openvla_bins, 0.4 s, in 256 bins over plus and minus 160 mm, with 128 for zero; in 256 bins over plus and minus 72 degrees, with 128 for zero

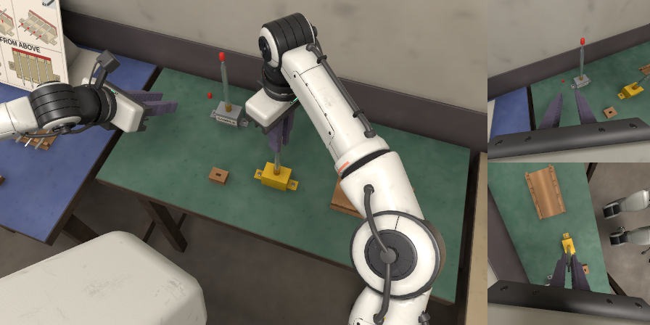R 69 -41 731, 4 48 88, -71 64 -31, 12. L -170 -129 792, 44 -17 88, 81 50 -31, 32. Camera 797, -4 -48 -87

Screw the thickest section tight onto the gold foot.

128 128 128 128 128 128 58 128 128 128 128 128 128 64
